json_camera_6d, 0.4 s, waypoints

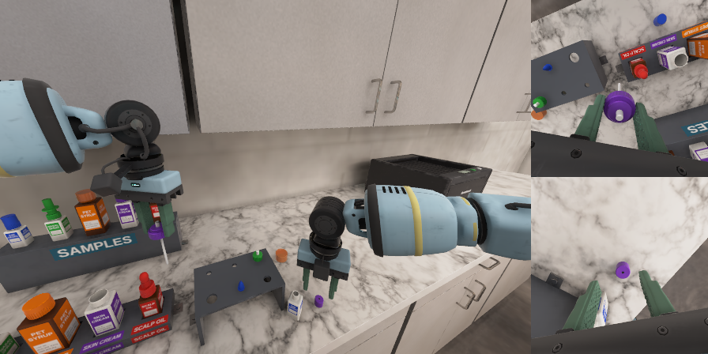R 134 280 446, 0 94 34, 93 13 -35, 51. L -221 106 367, 0 94 35, -98 -7 18, 38. Base. Camera 471, 0 -94 -34
{"right": {"position": [0.134, 0.280, 0.446], "rotation": [0.368, -0.318, 0.874, 0.930, 0.126, -0.346], "gripper": 0.051}, "left": {"position": [-0.221, 0.106, 0.367], "rotation": [-0.187, 0.341, -0.921, -0.982, -0.066, 0.176], "gripper": 0.038}, "base": [0.000, 0.000, 0.000]}

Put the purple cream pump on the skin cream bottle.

{"right": {"position": [0.134, 0.279, 0.446], "rotation": [0.368, -0.321, 0.872, 0.930, 0.116, -0.350], "gripper": 0.051}, "left": {"position": [-0.293, 0.108, 0.343], "rotation": [0.400, 0.322, -0.858, -0.916, 0.139, -0.375], "gripper": 0.033}, "base": [0.000, 0.000, 0.000]}
